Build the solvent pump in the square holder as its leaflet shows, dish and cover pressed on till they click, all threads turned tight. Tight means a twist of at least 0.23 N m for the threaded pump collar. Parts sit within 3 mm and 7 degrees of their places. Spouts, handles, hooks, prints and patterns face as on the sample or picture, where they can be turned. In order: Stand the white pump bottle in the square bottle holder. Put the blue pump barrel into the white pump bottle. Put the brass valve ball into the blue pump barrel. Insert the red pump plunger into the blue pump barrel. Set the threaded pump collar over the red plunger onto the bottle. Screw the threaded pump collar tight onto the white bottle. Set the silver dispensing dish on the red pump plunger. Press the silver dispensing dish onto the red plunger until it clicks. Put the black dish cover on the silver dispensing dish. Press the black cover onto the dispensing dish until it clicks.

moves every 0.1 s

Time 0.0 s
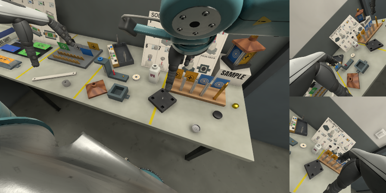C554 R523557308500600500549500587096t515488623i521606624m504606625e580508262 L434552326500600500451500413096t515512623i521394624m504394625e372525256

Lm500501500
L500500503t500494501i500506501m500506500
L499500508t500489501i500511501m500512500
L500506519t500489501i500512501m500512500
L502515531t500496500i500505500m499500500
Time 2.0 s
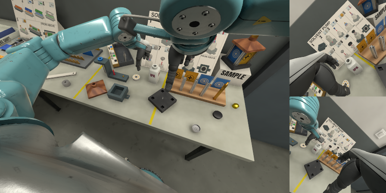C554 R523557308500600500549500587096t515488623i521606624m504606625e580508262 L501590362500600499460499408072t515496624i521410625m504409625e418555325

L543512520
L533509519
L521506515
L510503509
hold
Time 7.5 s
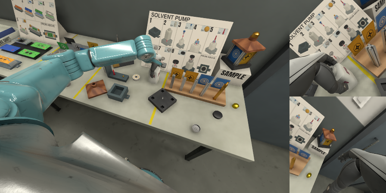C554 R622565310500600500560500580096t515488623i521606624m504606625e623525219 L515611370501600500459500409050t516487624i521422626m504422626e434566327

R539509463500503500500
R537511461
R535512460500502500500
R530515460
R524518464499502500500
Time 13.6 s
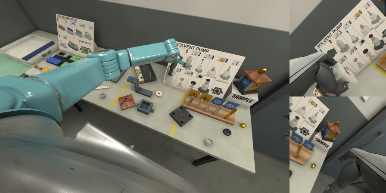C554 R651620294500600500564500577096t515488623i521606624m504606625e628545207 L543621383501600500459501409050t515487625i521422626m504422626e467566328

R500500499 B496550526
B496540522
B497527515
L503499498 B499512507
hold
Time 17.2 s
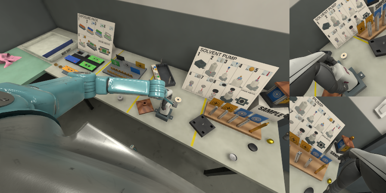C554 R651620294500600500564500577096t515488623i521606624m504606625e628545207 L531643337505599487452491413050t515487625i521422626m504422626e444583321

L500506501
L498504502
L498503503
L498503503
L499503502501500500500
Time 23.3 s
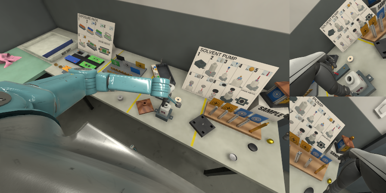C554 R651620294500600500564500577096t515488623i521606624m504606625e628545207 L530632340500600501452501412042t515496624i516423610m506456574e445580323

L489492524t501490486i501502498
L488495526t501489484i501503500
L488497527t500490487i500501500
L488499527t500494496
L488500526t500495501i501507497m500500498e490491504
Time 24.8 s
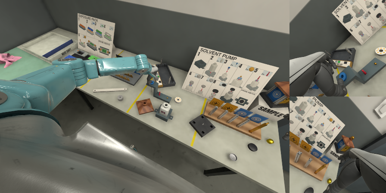C554 R651620294500600500564500577096t515488623i521606624m504606625e628545207 L513637379500600500452500412022t516479606i517428607m506457574e436573326

L498510504
L499507501
L500504500
hold
hold
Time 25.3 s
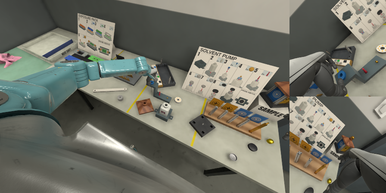C554 R651620294500600500564500577096t515488623i521606624m504606625e628545207 L512640380500600501452501412022t516479606i517428607m506457574e437574326

L500505500499500500500
L500511500t500497500i500502500
L500512500t501495500i501505500
L500510500
L500506500i501505500
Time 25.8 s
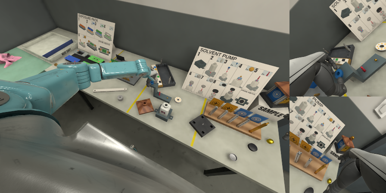C554 R651620294500600500564500577096t515488623i521606624m504606625e628545207 L513645380500600500452500412016t517475606i517431607m506457574e439576325

Li500505500
Lt500503500
Lt500502500i499500500
Lt500499499i500501499m500500499
Lt500496499i500503499m500500497
Lt500495499i501504499
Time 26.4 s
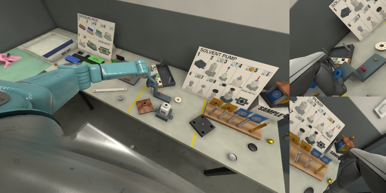C554 R651620294500600500564500577096t515488623i521606624m504606625e628545207 L512645380500600500452500412014t517475606i518435607m506457573e439576325

Lm500500497
Lt501495499i501506499m500500497
Lm500500497
L500500500m500500497
L500497500t500495498m500500497
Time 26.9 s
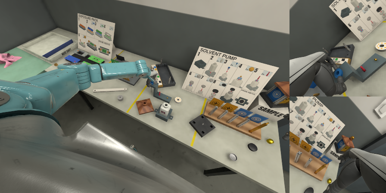C554 R651620294500600500564500577096t515488623i521606624m504606625e628545207 L512645380500600500452500412012t518473607i518435608m506456568e439576325

L500492500
L501481500i501506497m500500497
L501472500e493486507
L500464501m500500497
L499459500
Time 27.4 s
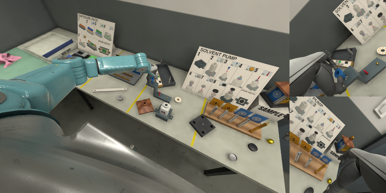C554 R651620294500600500564500577096t515488623i521606624m504606625e628545207 L513634380500600500452500412012t518472606i518435608m506456565e436571327

L500456500
L501458499t499496498m500499499
L504462493
L507468484
L513475471
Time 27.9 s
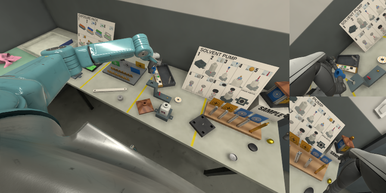C554 R651620294500600500564500577096t515488623i521606624m504606625e628545207 L514613376500600500452500412012t518472606i518435608m506456563e433563330

L518482460e506496503
L521489453
L521495452
L521501452
L521505453499501501500
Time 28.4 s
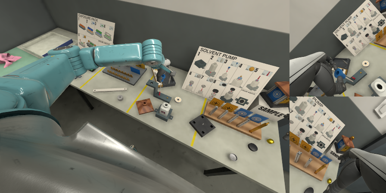C554 R651620294500600500564500577096t515488623i521606624m504606625e628544207 L524607352501600500452500412012t518472606i518435608m506455563e438565330

L519512457
L516517464500501500500
L510517477e511510496
L505514489
L501508497
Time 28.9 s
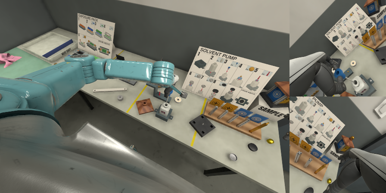C554 R651620294500600500564500577096t515488623i521606624m504606625e628545207 L531615336500600500451500413012t518472606i518435608m506455563e446571328

hold
hold
hold
L500507500500500499500
L500515500501500498500
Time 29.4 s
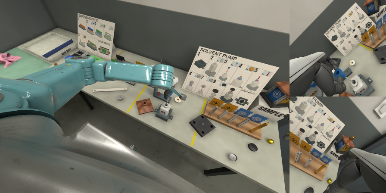C554 R651620294500600500564500577096t515488623i521606624m504606625e628545207 L531618336501600500451500413012t518472606i518435608m506455563e446572328

L499525500
L499532500
L500534500
L500532500e501510493
L500527499e501508495
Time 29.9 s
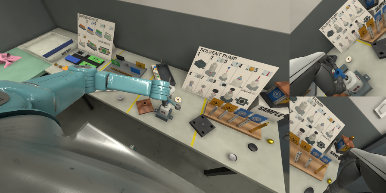C554 R651620294500600500564500577096t515488623i521606624m504606625e628545207 L531634336502600501451501413012t518472606i518435608m506455563e445579324

L500521500e501507496
L500518500
L500516500
L500514500
L500510500
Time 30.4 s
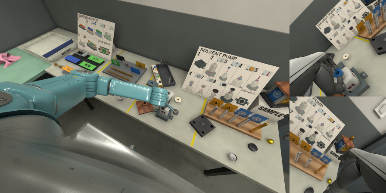C554 R651620294500600500564500577096t515488623i521606624m504606625e628545207 L531643336502600501451501413012t518472606i518435608m506455563e445582322

L500505500
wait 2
Lt500498499i501504498
L500500500t500501500i500501500
Li500499500
Lt500502500i500498500
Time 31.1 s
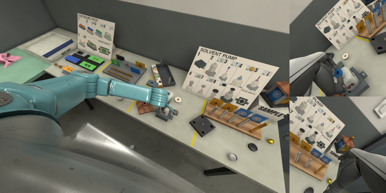C554 R651620294500600500564500577096t515488623i521606624m504606625e628545207 L531643336502600501451501413015t518474607i518433608m506455563e446582322

Lt500502500i500498500
Lt499503500i499497500
Lt499504500i499497500
Lt499502500i499497500m500501503
Lt500501500i500498500m500501507
Lm500502507
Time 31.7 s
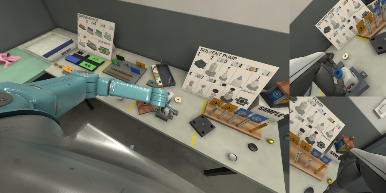C554 R651620294500600500564500577096t515488623i521606624m504606625e628545207 L531643336502600501451501413020t517477606i517429608m506456565e446582322

Lm500501507
Lm500500505
L500496500t501495500i501505500m500499504
L500489500
L502482508500499500500i500505500
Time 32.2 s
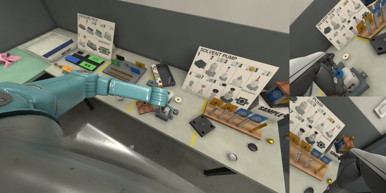C554 R651620294500600500564500577096t515488623i521606624m504606625e628545207 L531641336502600501451502413015t517474607i518432608m506457574e445582322

L506476521500498500500i500503500
L510483535500496501500t500499500
L514499545500494501500t500498500e521490506
L515519546500493501500t499500499i500503499
L513534541500493500500t500496498i501507497m500500498
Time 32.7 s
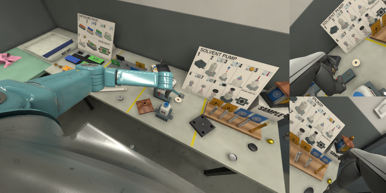C554 R651620294500600500564500577096t515488623i521606624m504606625e628545207 L537638354500600500458501409011t518471606i518435608m506457574e454577325

L509545530500494500500t500500499i500502499m500500501
L505551519500495500500t500500501i500498501m500500501
L503547510500496500500t500501501
L501536504500497500500
L500525501
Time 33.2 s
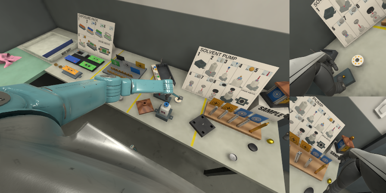C554 R651620294500600500564500577096t515488623i521606624m504606625e628545207 L540661364500600499466499406010t517471606i518436608m506457574e468584317

L500518500
L500512499501500500500
hold
hold
hold
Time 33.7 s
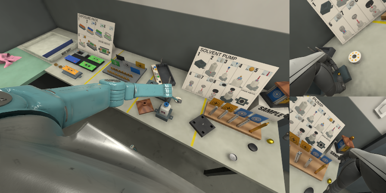C554 R651620294500600500564500577096t515488623i521606624m504606625e628545207 L540666364500600500466500406010t517471606i518435608m506457574e471586314

L500502500
L501504500
hold
L500501500
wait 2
L499500500i499500500
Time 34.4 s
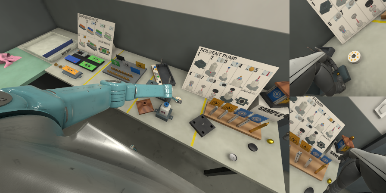C554 R651620294500600500564500577096t515488623i521606624m504606625e628545207 L540667364500600500466500406010t517471606i518436608m506457574e472586314

L499499500
L499499501
L499500501
hold
L500502500
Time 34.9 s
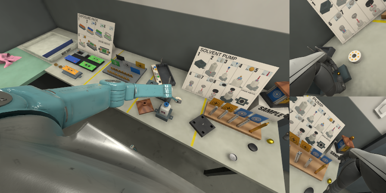C554 R651620294500600500564500577096t515488623i521606624m504606625e628545207 L539667364500600500466500406010t517471606i518436608m506457574e471586314

hold
hold
L500500499
L501499499
hold
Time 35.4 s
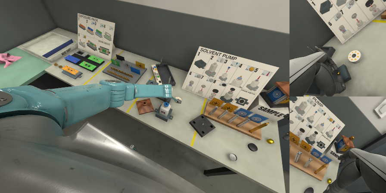C554 R651620294500600500564500577096t515488623i521606624m504606625e628545207 L540667364500600500466500406010t517471606i518436608m506457574e471586314

hold
hold
L500501500
hold
L500501500
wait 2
Lt500495500i500505500
hold
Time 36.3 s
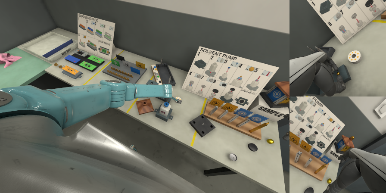C554 R651620294500600500564500577096t515488623i521606624m504606625e628545207 L540667364500600500466500406007t517469606i518438607m506457574e472586314

hold
Li500504500
Lt500499500i500504500
Lt500499500i500504500
Lt500498500i500504500
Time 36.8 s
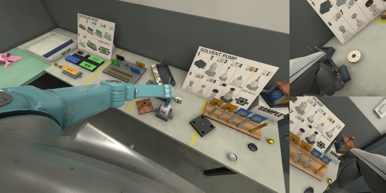C554 R651620294500600500564500577096t515488623i521606624m504606625e628545207 L540667364500600500466500406001t517465606i519443607m506457574e472586314

Lt500502500i500504500
Li500502500
Lt500499499m500500499
Lt501495498i501502498m500500497
hold
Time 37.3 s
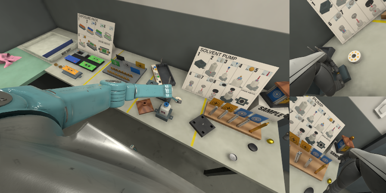C554 R651620294500600500564500577096t515488623i521606624m504606625e628545207 L540667364500600500467500406000t518465606i519445607m506457573e471586314

Li501503499m500500497
Lm500500497
Lt500497499m500500497
Lm500500497
Li500504498m500500497
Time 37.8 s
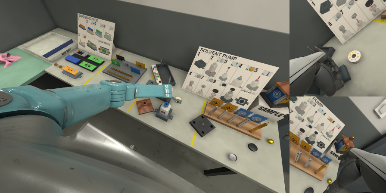C554 R651620294500600500564500577096t515488623i521606624m504606625e628545207 L540667364500600500467500406000t518464606i519445608m506457568e471586314

L500499500e500497503
L500497500m500500497
L500492500
L500486500
L500476499500501500500m500499498
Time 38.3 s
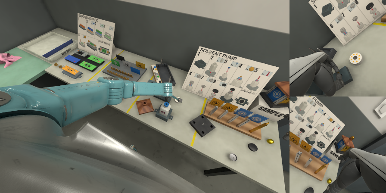C554 R651620294500600500564500577096t515488623i521606624m504606625e628545207 L540663364500600500466500406000t518464606i519445608m506456565e469585316

L499466497500502500500
L497457491500504500500
L494452482500506500500e470484518
L492452473500507500500e470484516
L489458463499507500500e472488510
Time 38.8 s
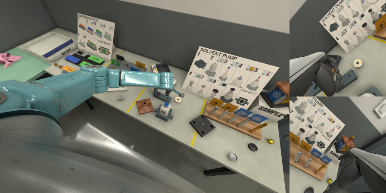C554 R651620293500600500564500577096t515488623i521606624m504606625e628545207 L537639355501600501458501409000t518465606i519445608m506455563e455578324

L487471457499506500500e476494504
L486486454499506501500e481500500
L489499461499505501500e487505497
L494509476e494507496
L497512489
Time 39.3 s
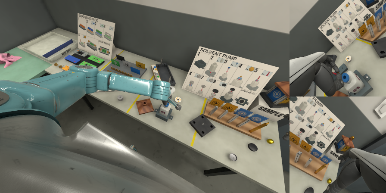C554 R651620294500600500564500577096t515488623i521606624m504606625e628545207 L531635337500600500451500413000t518465606i519445608m506455563e446579324

hold
hold
hold
L501504500
L501508500
L501510500
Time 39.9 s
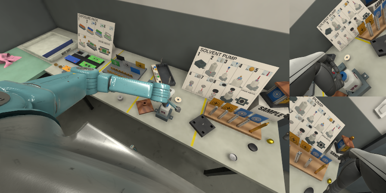C554 R651620294500600500564500577096t515488623i521606624m504606625e628545207 L531638336500600500451500413000t518465606i519445608m506455563e446580323

L500509500
L500507500
L500505500
hold
hold
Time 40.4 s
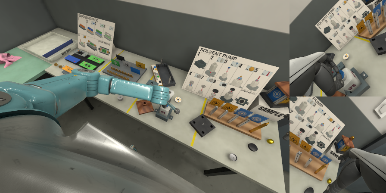C554 R651620294500600500564500577096t515488623i521606624m504606625e628545207 L531641336500600500451500413000t518465606i519445608m506455563e447581322

hold
Lt500498500i500502499
Lt500499500i500501500
Lt500501500i500499500
Lt500502500i500498500
Lt500503501i500497500
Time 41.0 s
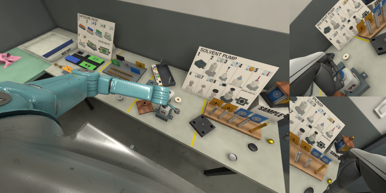C554 R651620294500600500564500577096t515488623i521606624m504606625e628545207 L531641336500600500451500413001t518466606i519444608m506455563e447581322

Lt500503500i499497500
Lt500504500i499493500m500501504
Lt500502500m500500506
Lt500501500m500500506
Lm500500506
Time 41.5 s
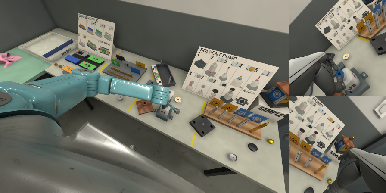C554 R651620294500600500564500577096t515488623i521606624m504606625e628545207 L531641336500600500451500413008t517470607i518437608m506456569e447581322

Lm500501505
hold
Lm500500502
hold
L500498500
L500494500
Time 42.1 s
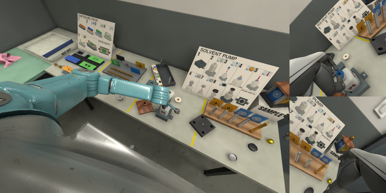C554 R651620294500600500564500577096t515488623i521606624m504606625e628545207 L531641336500600500451500413008t517469606i518436608m506457574e447581322

L500489502
L499484506501500500500
L498486517502500501500
L496493533503500502500
L494503543503500502500e498489506
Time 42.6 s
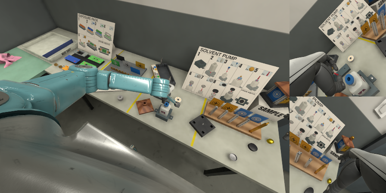C554 R651620294500600500564500577096t515488623i521606624m504606625e628545207 L531635344499600502451501413008t517469606i518436608m506457574e446578325

L494511547504500502500e501492505
L494520545505501502500
L495527542505501502500
L495532536504500501500
L496535528504500501500
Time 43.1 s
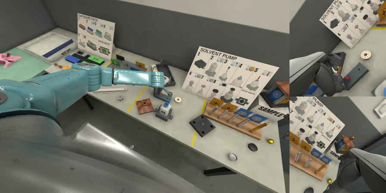C554 R651620294500600500564500577096t515488623i521606624m504606625e628545207 L528646367495599509450506413008t517469606i518436608m506457574e449578325

L498531518503500501500
L499523507
L500514501501500500500
L500506500
hold
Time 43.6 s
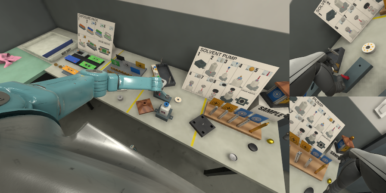C554 R651620294500600500564500577096t515488623i521606624m504606625e628545207 L527657372494599512450508414008t517469606i518436608m506457574e454582322

hold
L500504500501499500500
L499508500
L499511499
L500510500
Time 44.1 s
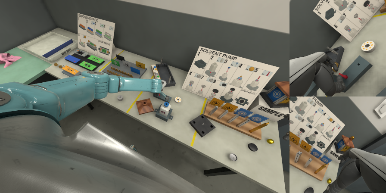C554 R651620294500600500564500577096t515488623i521606624m504606625e628545207 L527659372494599513451508413008t517469606i518436608m506457574e455583321

L500508500
L500505500
L500503500
hold
hold
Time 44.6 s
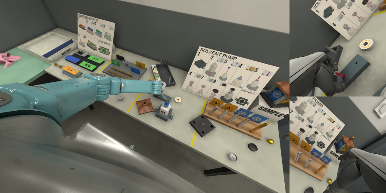C554 R651620294500600500564500577096t515488623i521606624m504606625e628545207 L527662372494599513451508413008t517469606i518436608m506457574e457584320

hold
L499500500
L499500501
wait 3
Lt500495500i500505500
hold
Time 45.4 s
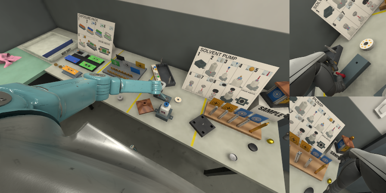C554 R651620294500600500564500577096t515488623i521606624m504606625e628545207 L527662373494599513451508413007t517469606i518437608m506457574e456584320

Li501505500
Li501505500
Li501505500
Lt500499500i500505500
Lt500498500i500505500
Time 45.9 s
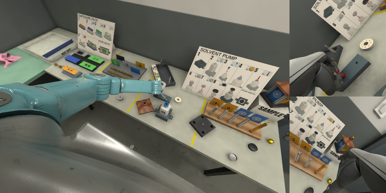C554 R651620294500600500564500577096t515488623i521606624m504606625e628545207 L527662373494599513451509413000t517465607i519444608m506457574e456584320

Lt500501499i500501499
Lt501499498i501502498m500500498
Lm500500497
Lt500497499i500503499m500500497
Lm500500497
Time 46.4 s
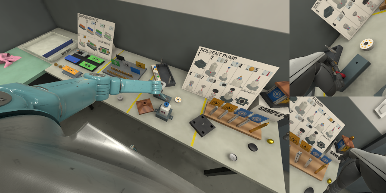C554 R651620294500600500564500577096t515488623i521606624m504606625e628545207 L527662373494599513451508413000t518465605i519446607m507457571e456584320

Lm500500497
Lm500500497
Lm500500497
L500499500t501497499
L500496500e498496503
